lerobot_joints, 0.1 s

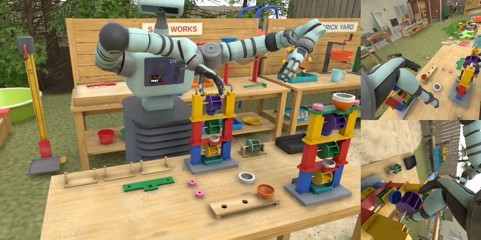R joints 117 34 -79 128 77 -74 56, 360 110 303, 54 -2 -84, 3 100 -1, 63, tips 13 1 105, 18 77 106, 3 77 106. L joints 68 98 -42 93 162 -85 16, 476 333 381, -27 -42 -87, -84 54 0, 81, tips 13 10 103, 18 -89 104, 3 -90 105. Torso joints 199. Base. Camera 1275 -373 594, -87 34 -37, 36 93 1
{"right_j1.pos": 117.2, "right_j2.pos": 33.9, "right_j3.pos": -78.8, "right_j4.pos": 127.8, "right_j5.pos": 77.1, "right_j6.pos": -74.0, "right_j7.pos": 56.0, "right_grip.pos": 79, "right_thumb_x.pos": 13.1, "right_thumb_y.pos": 1.0, "right_thumb_z.pos": 104.7, "right_index_x.pos": 17.7, "right_index_y.pos": 77.2, "right_index_z.pos": 105.7, "right_middle_x.pos": 3.2, "right_middle_y.pos": 77.0, "right_middle_z.pos": 105.6, "left_j1.pos": 67.8, "left_j2.pos": 97.6, "left_j3.pos": -42.2, "left_j4.pos": 92.5, "left_j5.pos": 162.5, "left_j6.pos": -85.1, "left_j7.pos": 16.4, "left_grip.pos": 100, "left_thumb_x.pos": 12.8, "left_thumb_y.pos": 10.3, "left_thumb_z.pos": 103.3, "left_index_x.pos": 17.8, "left_index_y.pos": -89.0, "left_index_z.pos": 104.3, "left_middle_x.pos": 3.4, "left_middle_y.pos": -89.5, "left_middle_z.pos": 105.2, "t1.pos": 199.5, "forward.pos": 0.0, "left.pos": 0.0, "turn_left.pos": 0.0}

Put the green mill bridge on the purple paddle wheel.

{"right_j1.pos": 122.3, "right_j2.pos": 37.6, "right_j3.pos": -76.3, "right_j4.pos": 130.6, "right_j5.pos": 84.7, "right_j6.pos": -75.9, "right_j7.pos": 60.1, "right_grip.pos": 82, "right_thumb_x.pos": 13.1, "right_thumb_y.pos": -0.3, "right_thumb_z.pos": 104.6, "right_index_x.pos": 17.6, "right_index_y.pos": 78.2, "right_index_z.pos": 105.6, "right_middle_x.pos": 3.3, "right_middle_y.pos": 78.2, "right_middle_z.pos": 105.5, "left_j1.pos": 67.8, "left_j2.pos": 97.6, "left_j3.pos": -42.2, "left_j4.pos": 92.7, "left_j5.pos": 162.4, "left_j6.pos": -85.0, "left_j7.pos": 16.4, "left_grip.pos": 100, "left_thumb_x.pos": 12.8, "left_thumb_y.pos": 10.3, "left_thumb_z.pos": 103.3, "left_index_x.pos": 17.8, "left_index_y.pos": -89.0, "left_index_z.pos": 104.3, "left_middle_x.pos": 3.4, "left_middle_y.pos": -89.5, "left_middle_z.pos": 105.2, "t1.pos": 199.5, "forward.pos": 0.2, "left.pos": -0.1, "turn_left.pos": 0.0}
